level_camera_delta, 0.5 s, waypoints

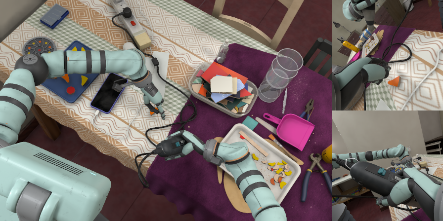R 63 994 360, -88 35 -31, -37 -9 93, 13, tips 12 14 106, 21 47 104, 5 33 91. L 27 1123 558, -1 100 -1, -83 0 56, 0, tips 28 -68 79, 24 -92 102, 5 -34 55. Base. Camera 1155, 6 90 44, 100 -7 0

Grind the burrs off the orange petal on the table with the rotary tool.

R500499500500500500487t503515499i496486494m501497496 L461498542472490537500t500502501i500500500m500500500 B500500500
